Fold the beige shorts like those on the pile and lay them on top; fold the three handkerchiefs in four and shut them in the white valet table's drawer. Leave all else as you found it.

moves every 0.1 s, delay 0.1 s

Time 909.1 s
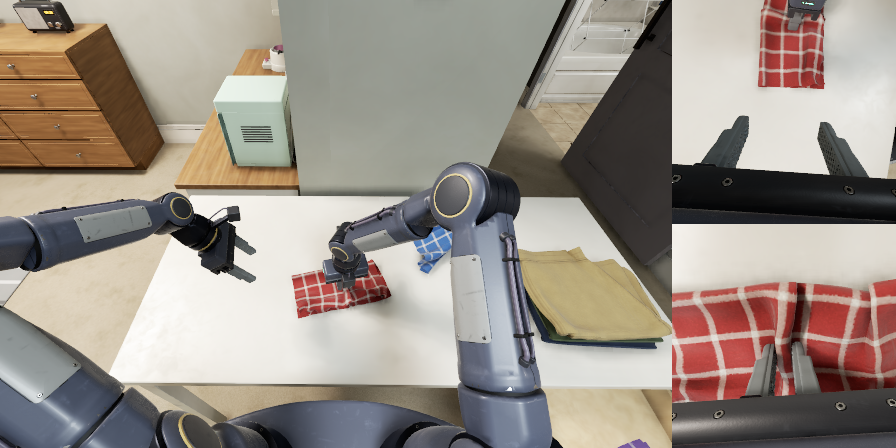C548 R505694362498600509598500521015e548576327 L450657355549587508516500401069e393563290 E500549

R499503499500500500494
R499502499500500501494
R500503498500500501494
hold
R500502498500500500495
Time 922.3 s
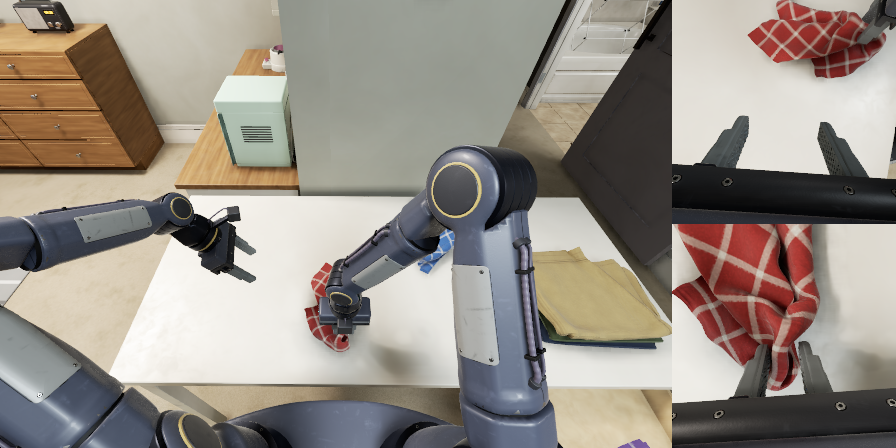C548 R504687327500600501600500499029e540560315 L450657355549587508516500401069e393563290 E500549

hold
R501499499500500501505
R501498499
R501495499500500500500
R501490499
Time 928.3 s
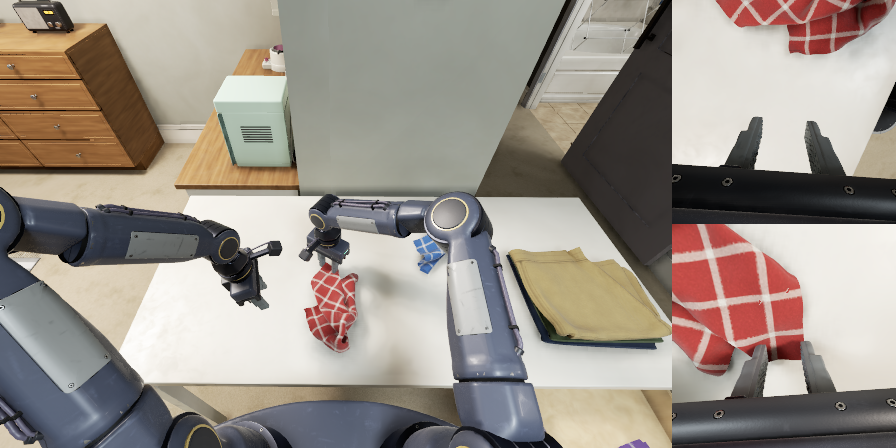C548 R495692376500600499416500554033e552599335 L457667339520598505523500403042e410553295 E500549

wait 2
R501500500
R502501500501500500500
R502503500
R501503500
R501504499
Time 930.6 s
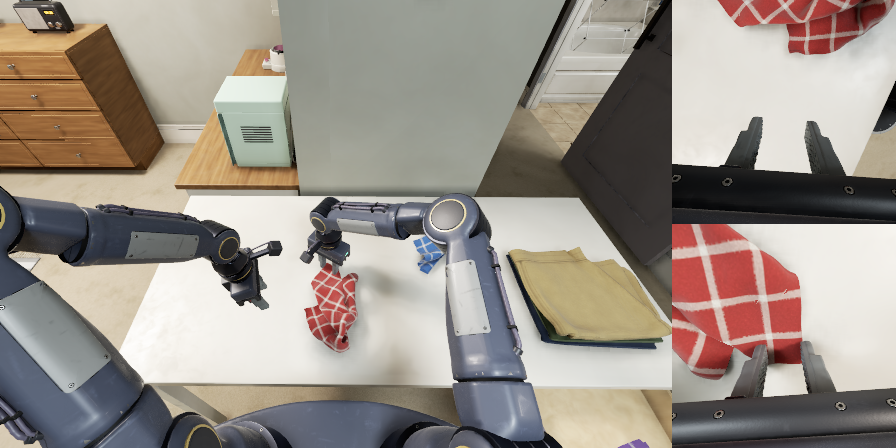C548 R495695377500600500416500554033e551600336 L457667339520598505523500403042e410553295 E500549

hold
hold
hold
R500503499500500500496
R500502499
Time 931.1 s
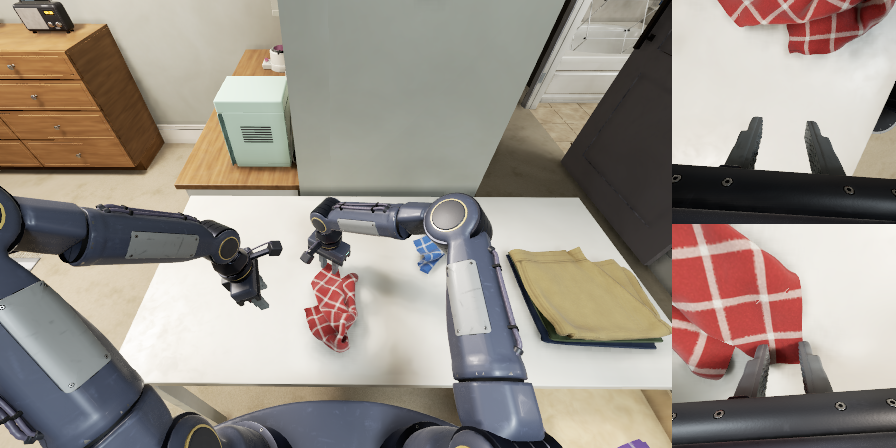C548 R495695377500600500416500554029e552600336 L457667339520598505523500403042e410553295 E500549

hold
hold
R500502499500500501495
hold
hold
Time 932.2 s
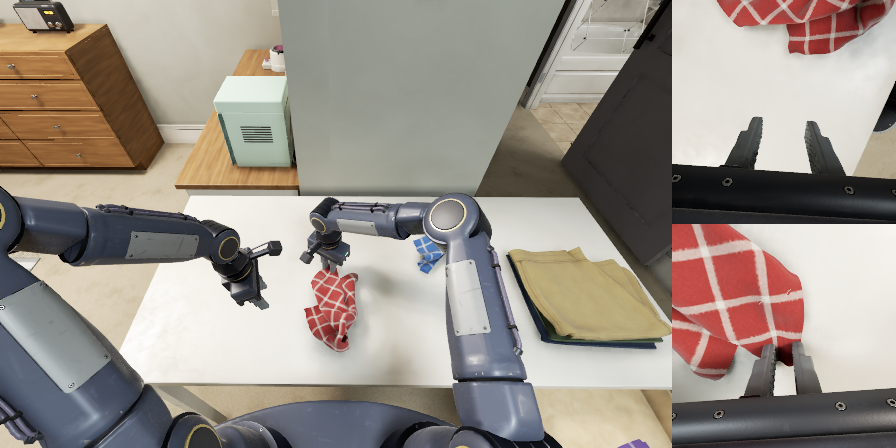C548 R495695377500600501416500554017e551600336 L457667339520598505523500403042e410553295 E500549

hold
hold
hold
R501503499500500500494
R501502499500500500494
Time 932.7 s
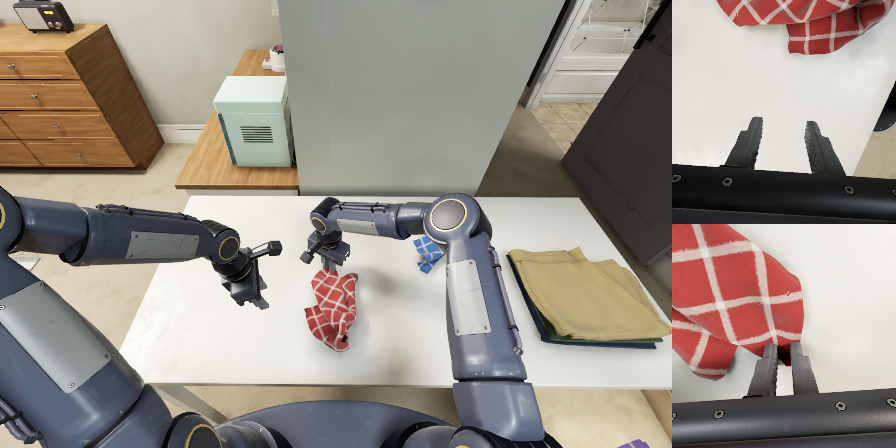C548 R495695377500600500416499554006e551600336 L457667339520598505523500403042e410553295 E500549

R500502499500500500495
hold
hold
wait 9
R502495499498503502500
R504487499496506504500
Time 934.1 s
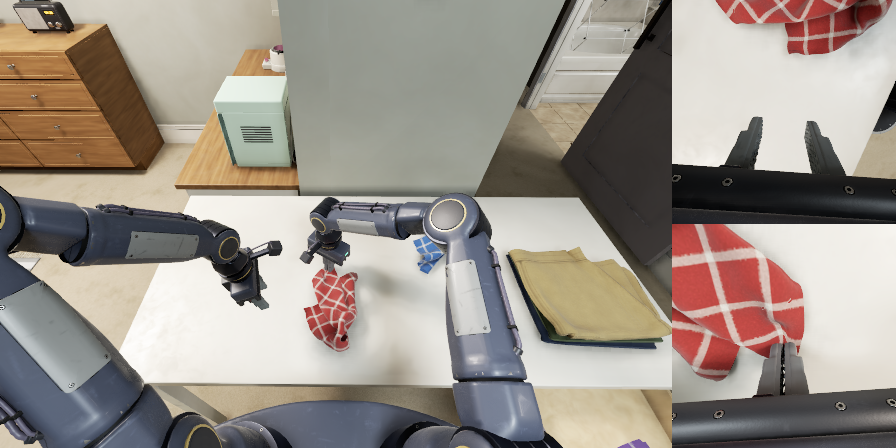C548 R495694377500600500416500555002e551600336 L457667339520598505523500403042e410553295 E500549

R506482500495508504500
R507482500494508503500
R507484500495508503500
R509486499497507503500
R511487499497507503500
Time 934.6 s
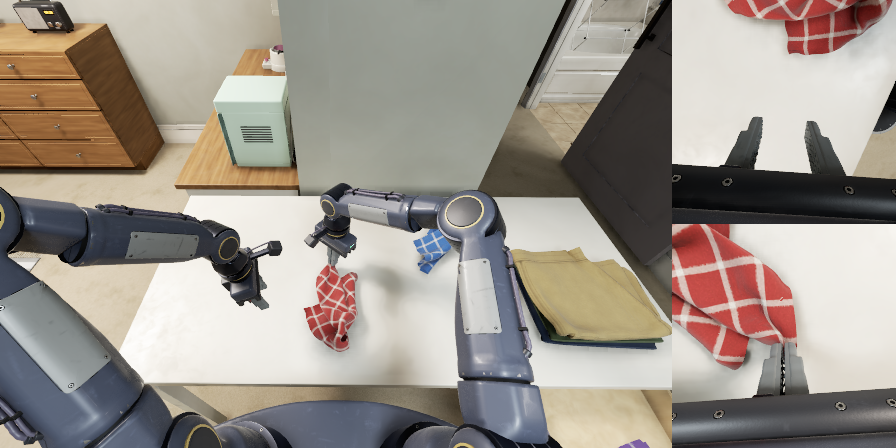C548 R498686377493599492425500566002e557597335 L457667339520598505523500403042e410553295 E500549

R512487499497506503500
R513488499498506502500
R514489498498506502500
R517489498498506502500
R518491497498506502500
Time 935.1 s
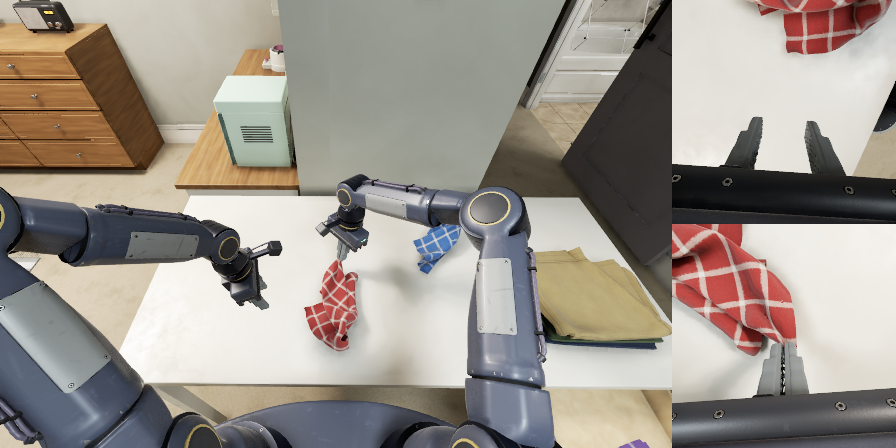C548 R505680377487599489433499574002e564594333 L457667339520598505523500403042e410553295 E500549

R519492498498506502500
R518493497498505502500
R513495498498504501500
hold
R500500499500500500500
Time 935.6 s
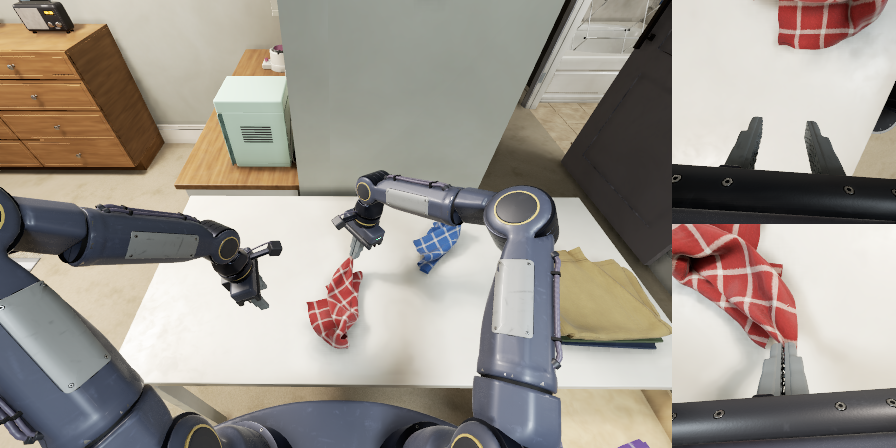C548 R513677376483598487440500580002e572591330 L457667339520598505523500403042e410553295 E500549

hold
R500499499
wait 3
R499499499
hold
hold
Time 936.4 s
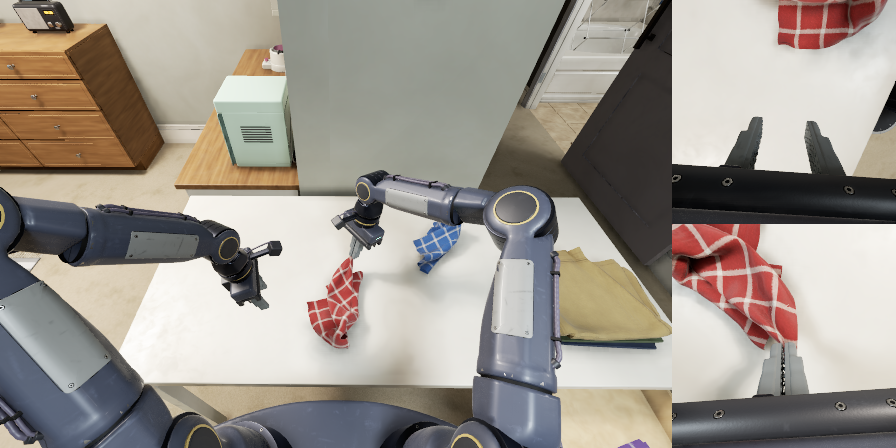C548 R512677376483598487439500579002e572591330 L457667339520598505523500403042e410553295 E500549

hold
L509502501500500501497
L517505502500500503500
L520508503499500503500
L519508503499499503500
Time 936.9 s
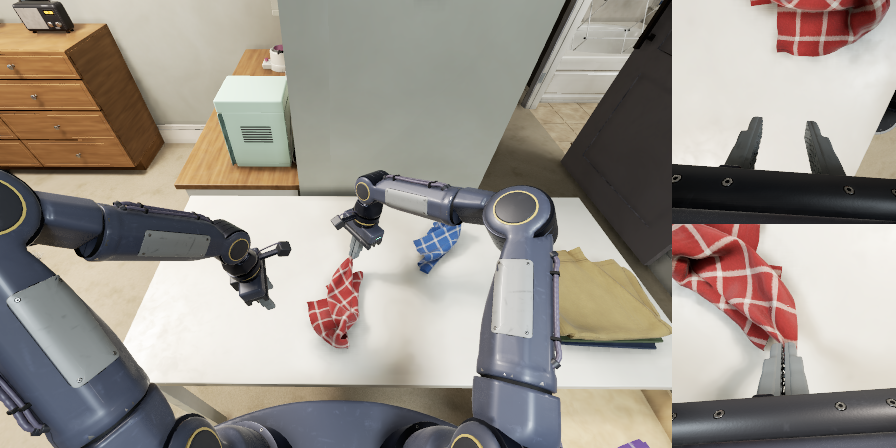C548 R512677376483598487439500579002e572591330 L460669340519598504522500403042e413554298 E500549

L518509503500499503500
L518509502500500503497
L517510502500500503500
L517511503499500503500
L517511502499499503500
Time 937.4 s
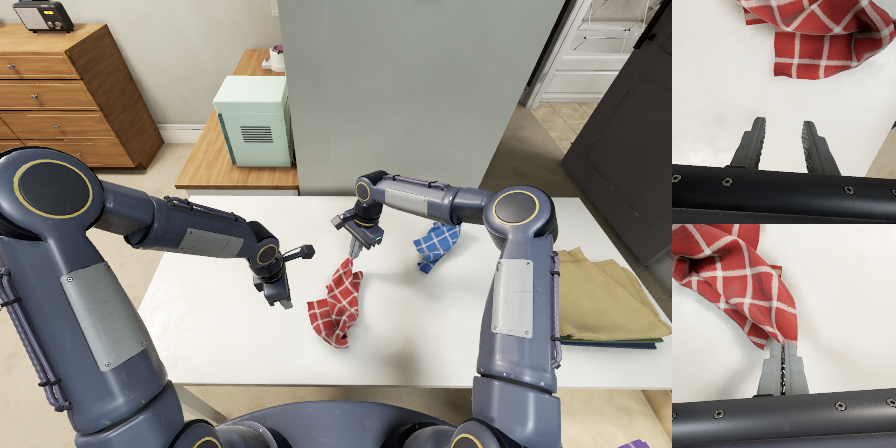C548 R512677376483598487439500579002e572591330 L470674342513599503523500403036e422556307 E500549

L516511502500499503500
L515511501500500503500
L515512501499500503497
L515513502499499504500
L515514502499499504500
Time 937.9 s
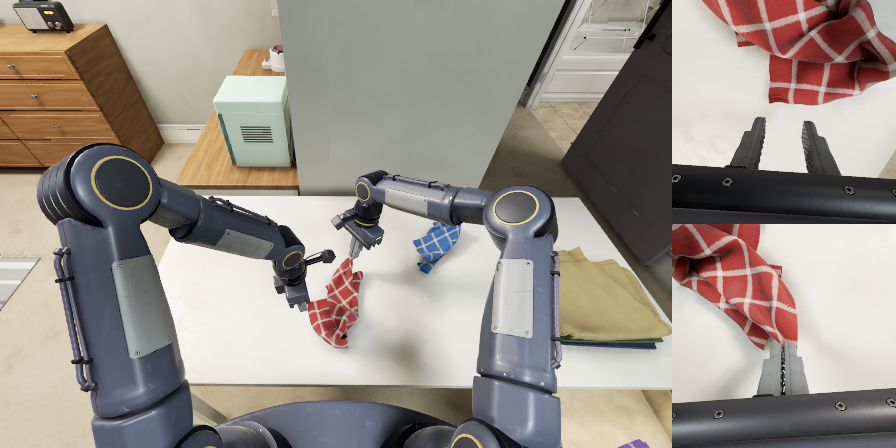C548 R512677376483598487439500579002e572591330 L479681343507600501524500403036e433560315 E500549

L513515501499499504500
L510516500500499504500
L506517500500499503500
L502518499
L500512499
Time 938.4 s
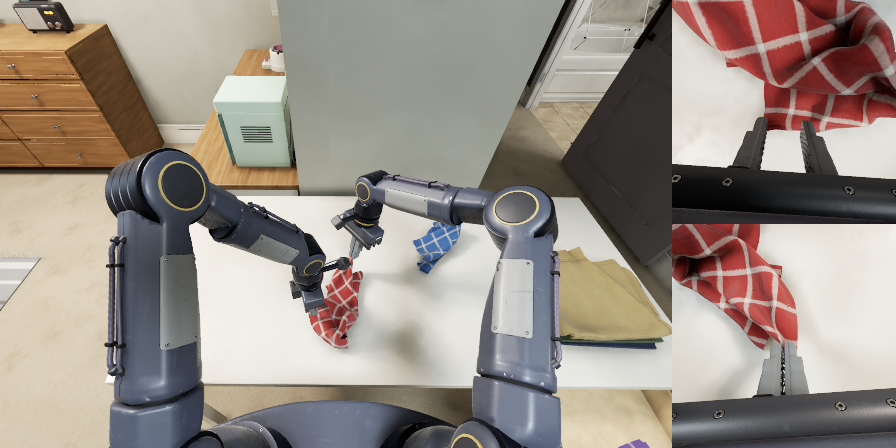C548 R512677376483598487439500579002e572591330 L484690344500600500526500404033e444566322 E500549

hold
hold
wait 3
L499499499
hold
hold
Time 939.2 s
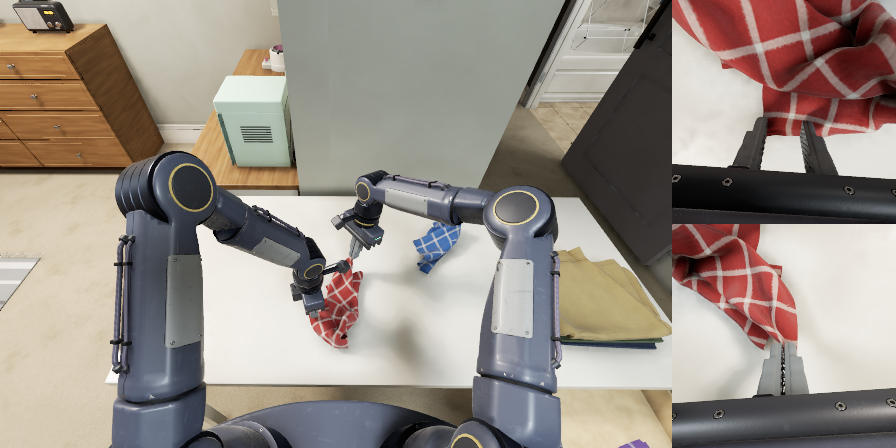C548 R512677376483598487439500579002e572591330 L484692344500600500526500404033e446568323 E500549

hold
L500501499
L500503499
L500504500500501501500
L500504500
L500503499500500500500
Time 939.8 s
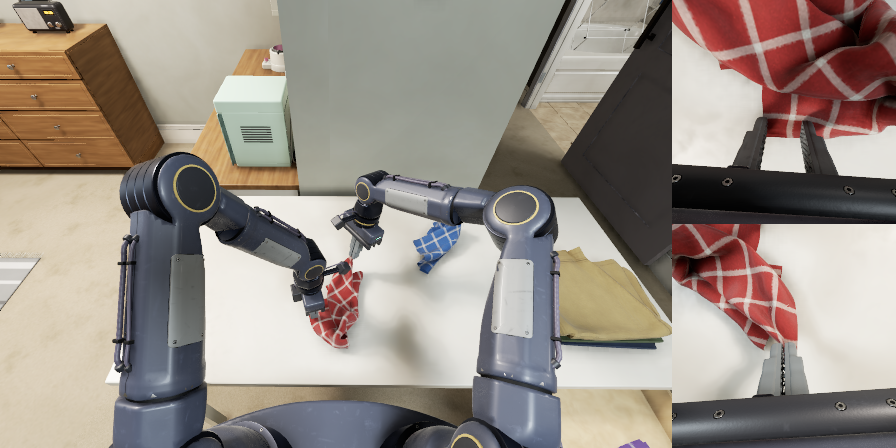C548 R512677376483598487439500579002e572591330 L484693344500600500526500403033e447569324 E500549

L500504499
L499504499
L499504499
L500499499
hold
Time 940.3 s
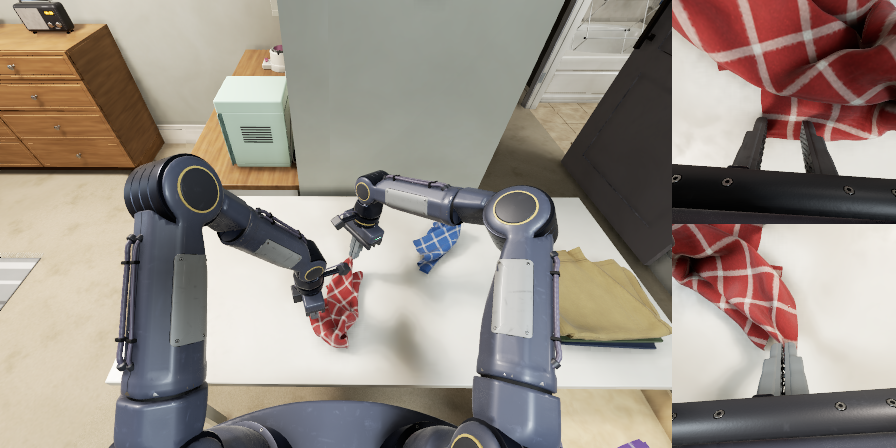C548 R512677376483598487439500579002e572591330 L484695344500600500526500403033e447570324 E500549

L500500499
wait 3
L499500499
L499501499
hold
L499502498
hold
hold
L499502499500500500496
hold
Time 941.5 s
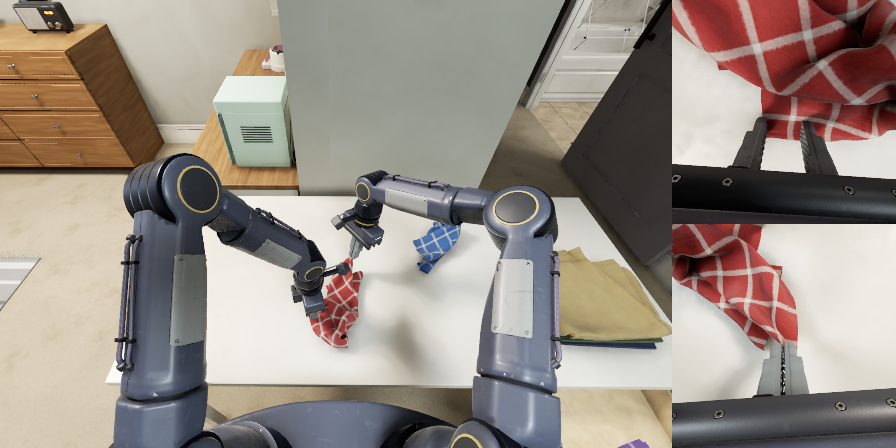C548 R512677376483598487439500579002e572591330 L484695344500600500526500403033e447570324 E500549

hold
hold
L500502499500500501496
hold
L500502499500500500500
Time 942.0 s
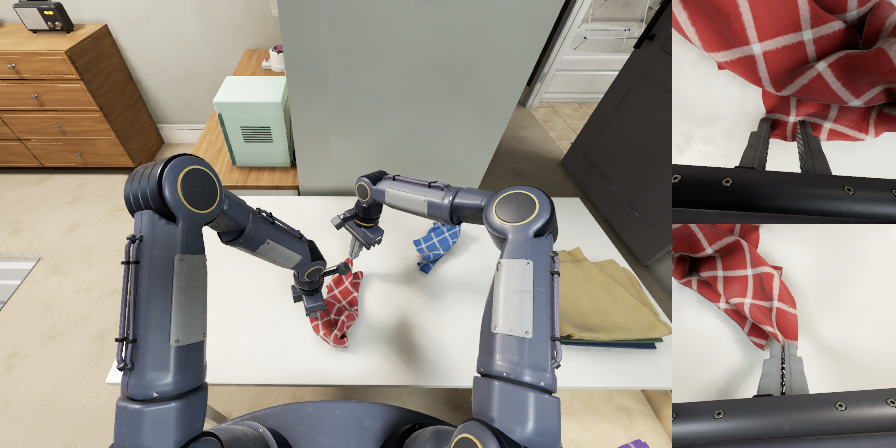C548 R512677376483598487439500579002e572591330 L484695344499600500526500403025e447570324 E500549

hold
L499501499500500500495
hold
L499502498
hold
